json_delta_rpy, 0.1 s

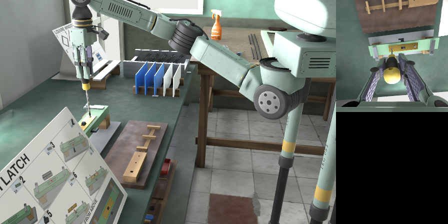R 819 -181 1064, 0 0 -100, 33 94 0, 32. Base. Camera 599 956 1419, -4 -91 -41, -100 4 1

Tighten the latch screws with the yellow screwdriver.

{"arm": {"position": {"x": 0.5, "y": -0.3, "z": 0.0}, "rotation": {"roll": -0.1, "pitch": -0.4, "yaw": -12.3}, "grip": 0.18}}
